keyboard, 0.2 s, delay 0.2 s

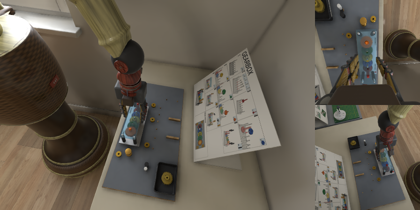R -61 513 306, -1 100 0, -99 -1 16, 58. Base. Camera 606, 5 82 57, 100 -6 0

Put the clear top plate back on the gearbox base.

> a1 f4 x9
